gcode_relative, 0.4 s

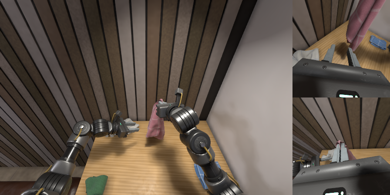R 617 -75 1195, 88 26 -40, 25 -96 -9, 2. L 632 67 999, 42 -78 -47, -88 -47 0, 39. Base. Head 0 38. Camera 136 2 1610, 79 0 -62, 0 -100 0

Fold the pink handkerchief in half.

T1 G91 G1 X-0.5 Y-0.7 Z0.0 A10.3 B3.8 C-4.4 S0.0
T2 G91 G1 X-21.9 Y11.6 Z-1.1 A-0.5 B0.0 C8.8 S38.8
